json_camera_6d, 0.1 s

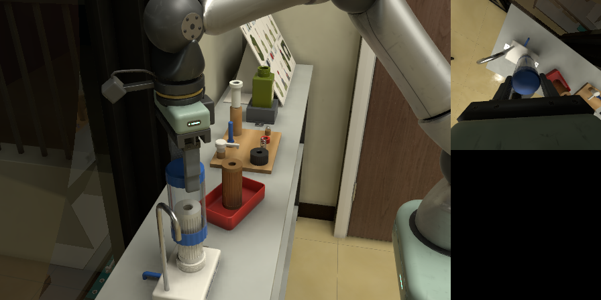R -61 33 656, 1 87 50, -39 -45 80, 57. Camera 559, -1 -87 -49
{"arm": {"position": [-0.061, 0.033, 0.656], "rotation": [-0.921, 0.202, -0.334, -0.390, -0.452, 0.802], "gripper": 0.057}}

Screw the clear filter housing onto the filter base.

{"arm": {"position": [-0.060, 0.060, 0.671], "rotation": [-0.871, 0.253, -0.422, -0.492, -0.428, 0.758], "gripper": 0.047}}
